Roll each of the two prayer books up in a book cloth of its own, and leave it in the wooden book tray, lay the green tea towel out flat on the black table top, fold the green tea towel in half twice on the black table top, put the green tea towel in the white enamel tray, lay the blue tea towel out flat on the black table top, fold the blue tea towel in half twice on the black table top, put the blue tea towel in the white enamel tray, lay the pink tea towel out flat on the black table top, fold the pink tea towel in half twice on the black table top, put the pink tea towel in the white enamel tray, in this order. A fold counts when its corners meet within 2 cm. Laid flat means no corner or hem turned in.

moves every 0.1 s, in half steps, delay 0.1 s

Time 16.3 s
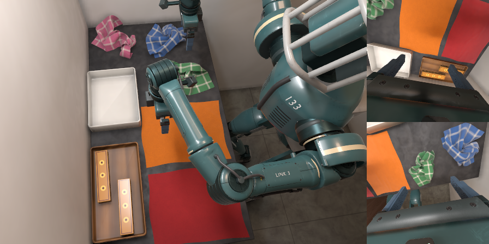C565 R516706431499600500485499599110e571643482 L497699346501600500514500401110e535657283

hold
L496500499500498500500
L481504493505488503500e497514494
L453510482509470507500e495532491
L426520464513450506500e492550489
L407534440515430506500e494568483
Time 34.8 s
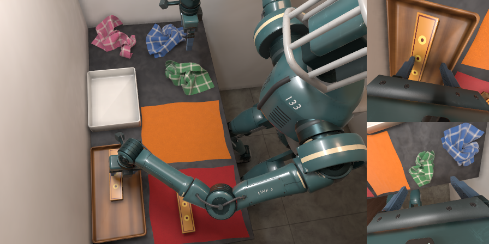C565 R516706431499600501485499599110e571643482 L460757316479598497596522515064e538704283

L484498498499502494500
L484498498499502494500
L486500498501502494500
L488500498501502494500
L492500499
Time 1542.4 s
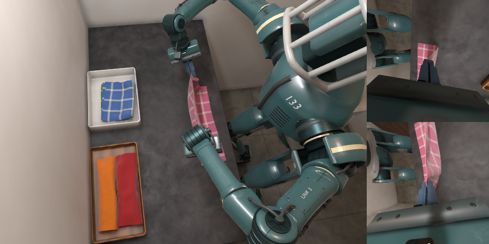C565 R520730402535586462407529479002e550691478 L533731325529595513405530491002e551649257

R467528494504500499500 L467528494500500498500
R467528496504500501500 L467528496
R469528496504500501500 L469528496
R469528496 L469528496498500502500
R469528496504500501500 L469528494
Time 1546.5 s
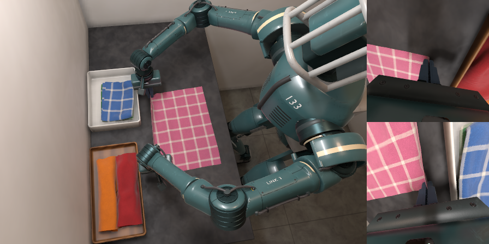C565 R481761399511599489402509485002e530701455 L496762319517598506402518489002e536671273

hold
R500500500500500500510 L500500500500502500510
R498500500500500502511 L498498500500502500511
hold
R498498500498500502505 L498498498500500502505
R498498500 L498498498
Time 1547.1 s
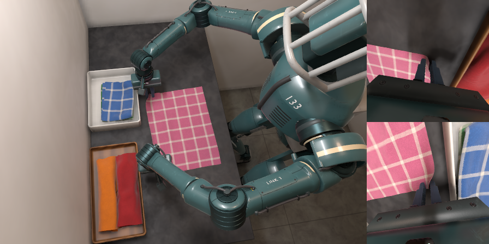C565 R481761399509599489401508485018e531701455 L496762319517598506402517490018e536671273

R498498500 L497498496
R496496503500500502500 L497498496
R495496507 L497498492
R495496511 L496496488
R496494513 L496496486502500502500
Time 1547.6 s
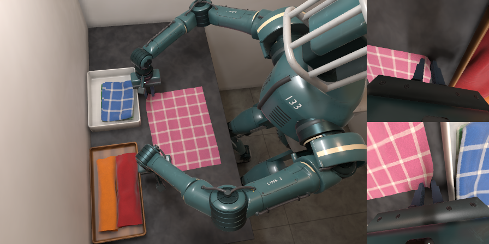C565 R480760400508599489401506485018e531700456 L495762317516598506402517490018e537670272

R496492515 L498494484
R494492517500502502503 L500494482500500502503
R496492515 L500494486500500502500
R497492510 L500492488
R499488508 L501488490500500502500
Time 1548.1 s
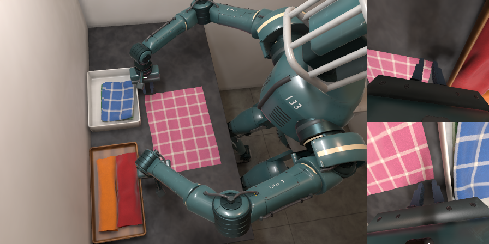C565 R479758404507599489401506485021e532699458 L495760313515599507402515490021e539669268

R501484508500502502500 L501486494499502504500
R503480508502504502500 L501482496499504504500
R503478506502506502503 L503478495499506504503
R505476503502508502500 L501474496499508506500
R507478505504508499500 L504476497499508506500
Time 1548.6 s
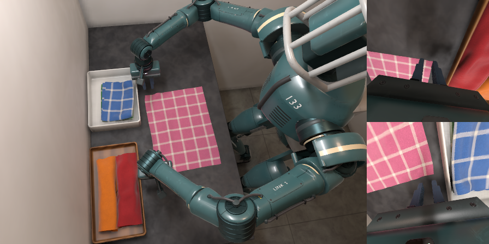C565 R479753406505599490401504489024e533697460 L495755311511599506401512493024e541665265

R509482505504508499500 L502480498499510504500
R508486503502510500500 L502486498499510504500
R510490501502510500500 L500490502501510504500
R514492498502512502503 L499492504500510502503
R518494496502514502500 L497494508500512502500
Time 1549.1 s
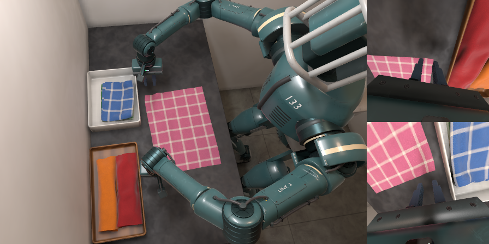C565 R482749406505600492400504498025e534696462 L496751311507600505400507502024e542662264

R520496495502514500500 L498494512500514502500
R523498491502516500500 L498496516500516502500
R526498486502518500500 L497496521500518502500
R530496486502518500500 L495496523501518504500
R532496485502520500503 L495496525501518504503
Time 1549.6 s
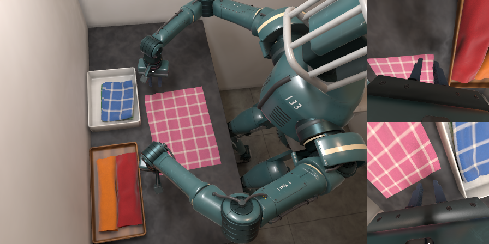C565 R489748404503600494401503515027e536696464 L495749316505600504402505518027e540661267

R534498485502520500500 L496496529500520502500
R534498483502522500500 L494496529500520502500
R536496481502522500500e500496502 L494498529500520502500
R535496479502522500500 L494498529500520502500
R535498479502522500500 L494498531500520502500
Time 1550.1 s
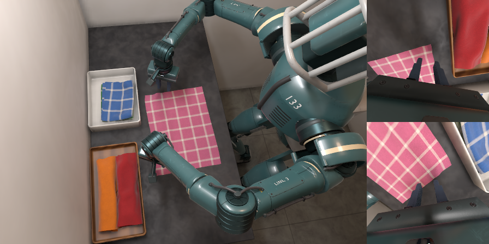C565 R497747399501600495406503533030e537696465 L493748323504600503406503535030e538662272

R536500481500522498503 L492496531500522502503
R536498481500522498500 L494498531500522502500
R536498481502522500500 L494498529500520502500
R533498479502520500500 L496500527500520502500
R532500482502520500500 L495500525500520500500
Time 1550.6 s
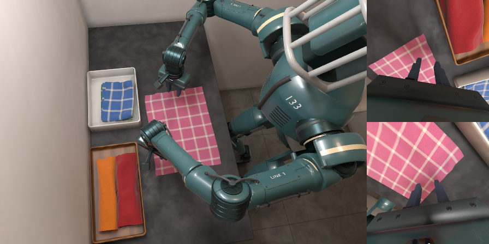C565 R508747394500600496416502554033e536698464 L491748332503600503416501554033e535664278

R532502482500520500500 L496502527500520500500
R532502482500522500500 L495502525500520502503
R532504480502522500500 L496504527500520502500
R533506477502522500503 L496504527500522502500
R533508477500524500500 L496508529498524500500
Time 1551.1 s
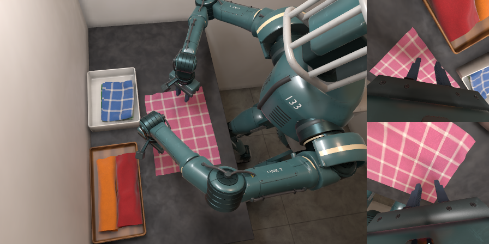C565 R516747389500600497427502568033e535701462 L490748339503600502427500568036e533666284

R535510477500524500500 L494508529498524500500
R537510475502524500500 L494510529500524502500
R537512475502524500500 L496512527500524502500
R535514475500524500500 L496512527500524500500
R533514475500524500500 L494510529500524500503
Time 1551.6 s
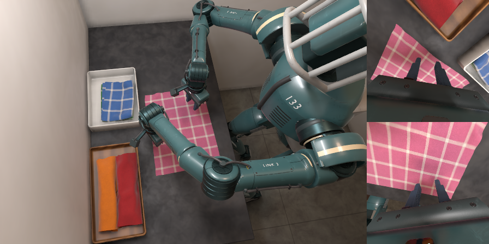C565 R525750382499600499444501583036e534706456 L489751346502600501444500583036e532669291

R533514477500524500503 L496512529500524502500
R533512477500522500500 L496514527500522502500
R531512478500520500500 L496512527500522500500
R529512478500520500500e494516475 L495512523500520500500
R528512480502520500500 L497512523500518500500
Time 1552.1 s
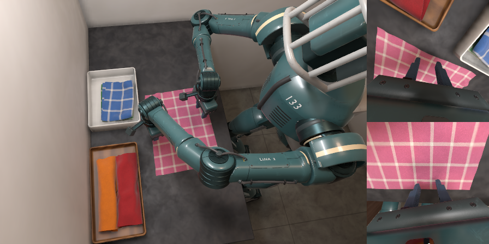C565 R534754376498600499463501593039e533712450 L488754354502600501464500593039e531674299

R526512482502518500500 L497510521500518502500
R522510483500514500500 L497508519500516502500
R520508485500512500500 L496508515500512500500
R517506490500510500500 L498506512500510500500
R511506492500508500500 L499504510500508500500
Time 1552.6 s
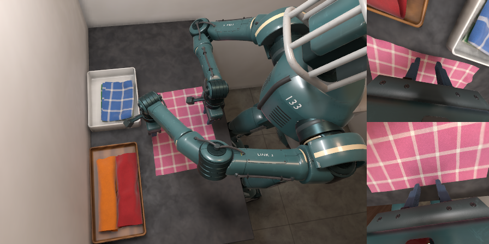C565 R541757372498600500477500597039e533716444 L487757359502600501478500597039e531677304

R505504495
hold
L500500498500500500500
hold
hold
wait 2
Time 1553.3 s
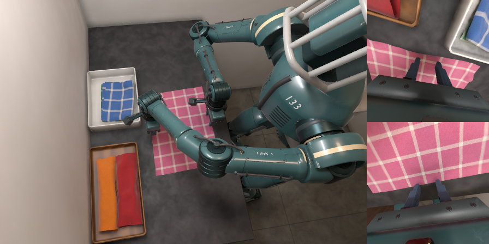C565 R542757371498600500480500598039e533717444 L487757359502600500480500598039e531677304

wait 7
R500502500 L500504500
R500504498 L500508500
R500508498 L502510500
R500510500 L502512498
R500510500500502500500 L502514498
R500510500 L502514498
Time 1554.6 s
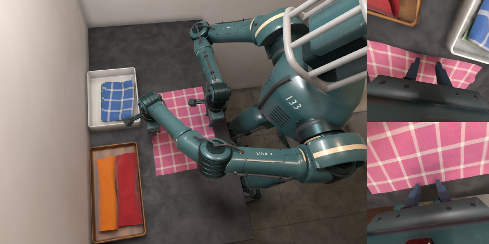C565 R541759371498600500481500598039e533718444 L487760359502600500480500598039e531678305

R500512498500500498500 L502514498500500502500
R500512498 L504514497
R500510498 L504514497
R500508500 L502512498
R500506500500502500500 L502510500
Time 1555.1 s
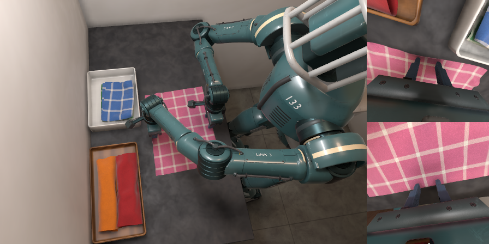C565 R541762370499600500481500598039e534719444 L488763359501600501480500598039e531680304

R500504500 L502506500
L500502500498500500500
hold
L500500500
hold
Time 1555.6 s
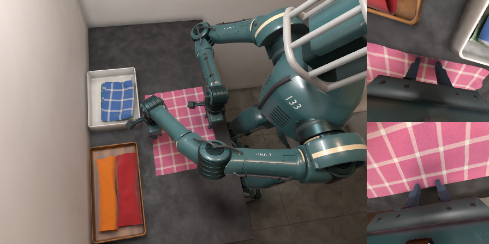C565 R541763370499600500481500598039e534719444 L488765358501600500480500598039e531681304

R500502500
R500504500 L500504500
R500506500 L500506500
R500506500 L500508500
R500506500 L500508500
R500506500 L500510500
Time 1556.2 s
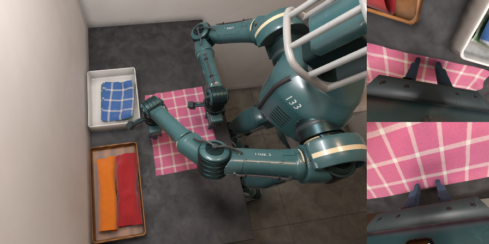C565 R541764370499600500481500598039e535719444 L488765358501600500480500598039e531681305

R500508500
R500508500
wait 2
L502508500
L502508500502500500500
hold
R500506500
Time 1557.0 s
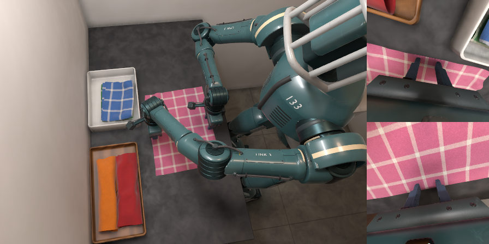C565 R541764370499600500481500598039e535720444 L488765358500600501480499598039e531681304

L500508500
hold
hold
R500506500500500498495 L502508500500500500495
hold
hold
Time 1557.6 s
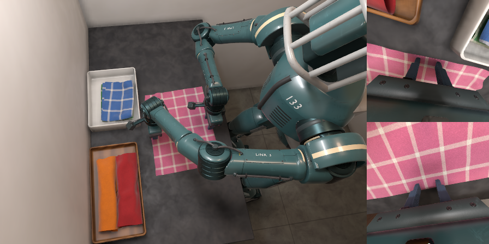C565 R541764370499600500481500598034e535720444 L488765358500600500480500598034e531681304

L500508500
R500506500500500500494 L500508500502500498494
hold
L502508500500500500500
hold
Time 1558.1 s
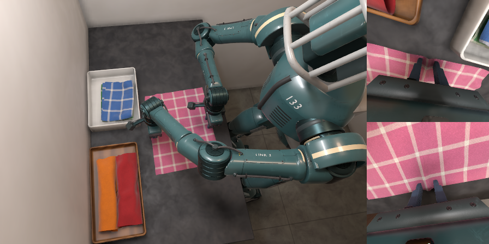C565 R541764370499600500481500598028e535720444 L488765358500600501480499598029e531681304

R500508500500500500494 L502508500500500500495
hold
hold
R500506502
R500506502500500498495 L500510500500500498494
R500506500
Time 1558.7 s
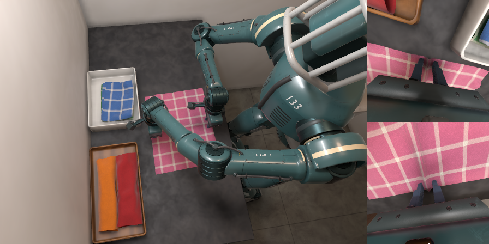C565 R541764370499600500481500598018e535720444 L488765358500600500480500598018e531681304

L502508500
hold
R500506500500500500494 L502508500502500500495
hold
hold
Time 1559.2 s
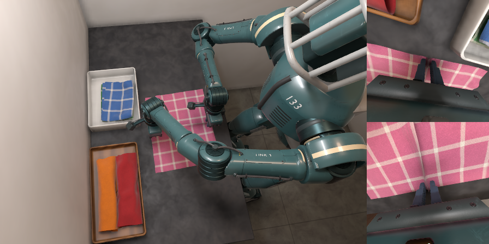C565 R541764370499600500481500598012e535720444 L488765358500600501480499598013e531681304

hold
R500508500500500500496 L502508500500500498496
hold
hold
R500506500 L500510502
hold
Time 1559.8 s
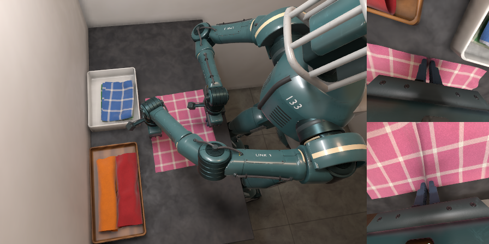C565 R541764370499600500481500598008e535720444 L488765358500600501480499598009e531681304

hold
L502508500
hold
hold
R500506502500500500495 L502508500500500500495
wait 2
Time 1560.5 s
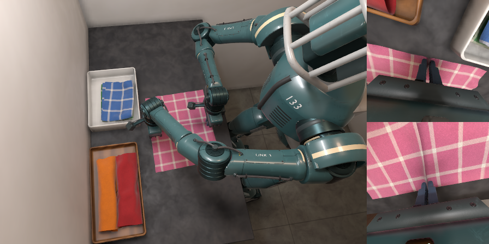C565 R541764370499600500481500598002e535720444 L488765358500600501480499598003e531681304

hold
hold
hold
L502508500500500498490
hold
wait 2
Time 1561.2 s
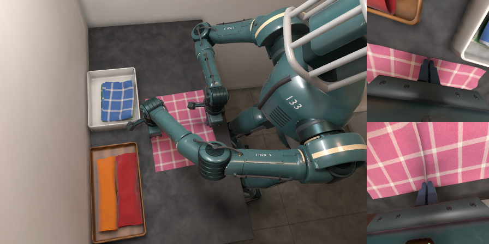C565 R541764370499600500481500598002e535720444 L488765358500600501480499598003e531681304

R500504500500498498500 L502506502
R500500500500496498500 L502502502498498498500
R500496500500496500500 L502498500
R500490500 L500494500500500498500
R500486500 L500488500502500498500
R500482500 L500482500
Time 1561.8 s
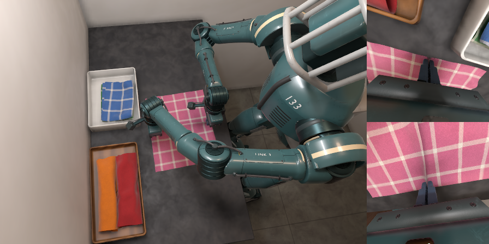C565 R541762370499600500479500598002e534719444 L488764358502600500479500598003e531681304

R500478500498500502500 L500478500
R500474500 L500474500
R500470500500500502500e483478496 L500470500500500498500
R500468500e473464494 L498468500
R500466500500500502500e471456496 L498466500
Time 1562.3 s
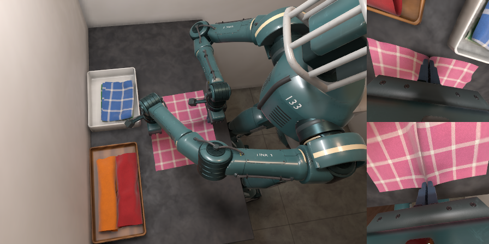C565 R541756370497600499479500598002e530714443 L488757358503600501479500598003e531676303

R500466500e473458496 L500464500
R500464500e479466495 L498462500
R498464498500502502500e481468493 L500464500500502498500
R498464498e479458495 L500464500
R500466500e483464496 L500466500
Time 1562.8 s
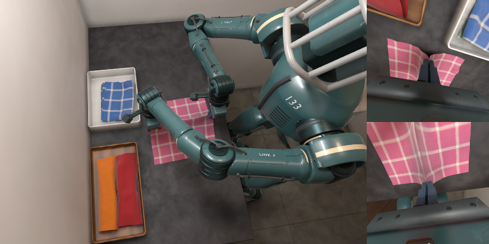C565 R541746370495600499480500598002e524703441 L487747358503600501480500598003e531671302

R500466500e484462498 L498466498
R498464500500498500500e484454498 L498464498500498500500
R496462501e486458500 L500462498
R496460503500498500500e488456504 L500460498500498500500
R496460503500498500500e490450499 L499460496500496500500
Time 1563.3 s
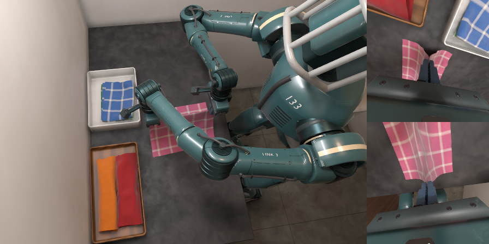C565 R541736370495600499478500598002e520692441 L487738358503600501479500598003e532665300

R498458502500496500500e492456501 L499458494500496500500
R498460502500496498500 L499460494500496500500
R497464505500494498500 L499462496500494500500
R495468505500494500500 L501466494500494498500
R497472505500494500500e499468506 L499470494500494500500
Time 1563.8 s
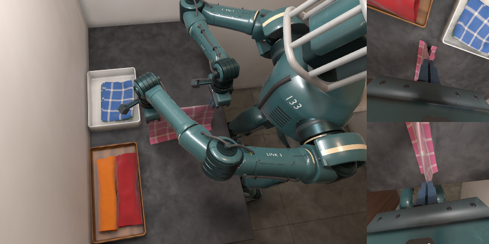C565 R540725371496600498474501597002e519683442 L487727357503600501474500597003e533659299

R497476505500494500500e501460506 L501478492500494500500
R497482505500494500500e501472510 L503484492500494500500
R497488506500492500500e503488510 L503488492500490500500
R497492510500488500500e506496511 L505492489500488500500
R496494515498484500500e511496519 L506492485498484500500
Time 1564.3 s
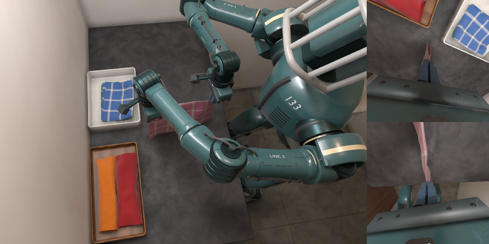C565 R539720373496600498466501594002e520677444 L488721354503600501466500594003e533656296

R496496517498482498500 L508496483498482498500
R495496519498478498500 L511494480498478498500
R493496521498474498500 L515496478498476498500
R491494521496472499500 L517496477495474497500
R491496521495472497500 L519496477495472497500
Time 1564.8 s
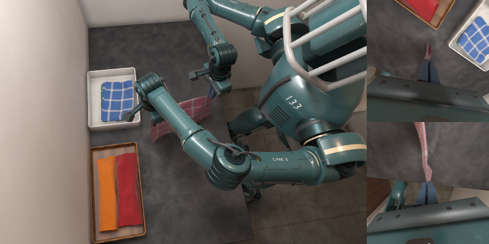C565 R538718378498600494447504585002e524678453 L491720349505600499448503585003e535653291

R489498524495472497500 L521496477495470497500
R487496522495472497500 L523496477495470497500
R487496522497470496500 L525498478495470497500
R487498520497470496500 L528498480497472496500
R486500518495472497500 L528498482497472496500
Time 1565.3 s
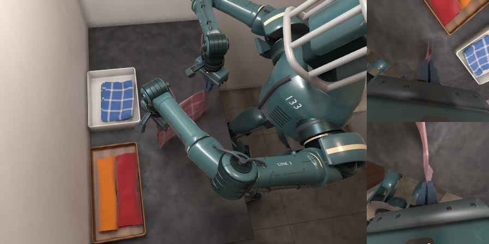C565 R535718384503600491428508569002e530679462 L497719343508600497428508569003e537650284

R488500516495476497500 L526500484497474494500
R492500513497476496500 L526500486497476494500
R494500513497476496500 L531500488497478494500
R496500513497476496500 L537500489495476495500
R498500512497476494500 L541500490495476495500
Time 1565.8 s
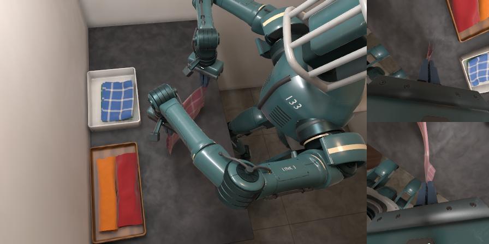C565 R532718388509599489414513550002e534681466 L505719339513599497414513550003e539647280

R500500512497474492500 L543500490497476494500
R502500512497474492500 L547500492499474492500
R503500510497476494500 L552500493499474492500e514484484
R505500509497476494500 L552500495497474492500
R507500509499476492500 L552500497497476492500
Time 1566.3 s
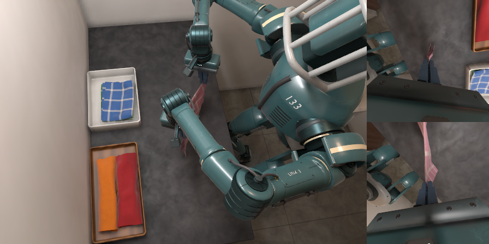C565 R533718391518598490405520525002e535682468 L519719337520598498405520525003e543643275

R507500509499476492500 L552500497499476492500
R509500505499478492500 L550500499499478492500
R509500505499478492500 L548500499499480492500
R509500505499480494500 L546500500501480492500
R506500503499482494500 L543500502501482494500
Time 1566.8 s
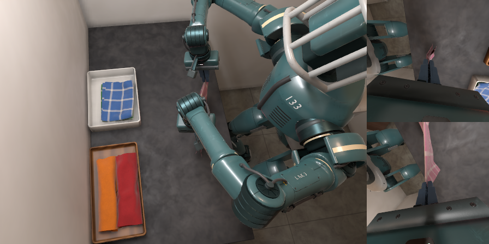C565 R535718393527596494404527505002e535683467 L533719337527596502404527505003e546641270

R506500501501484494500 L539500503499484494500
R506500501501486494500 L533500502499486496500
R504500501499488496500 L526500500501488496500
R502500502500492498500 L520500501501492496500
R502500500500496500500 L510500501500496498500
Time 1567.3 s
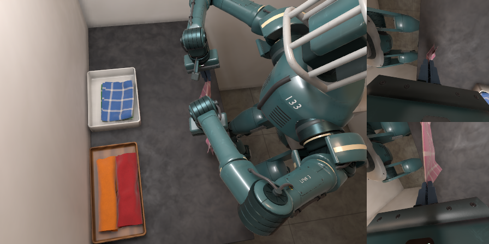C565 R536718393531595497405531494002e534684465 L541719337530595506405531494003e548640268

R500500500500498500500
L500500500
hold
hold
hold
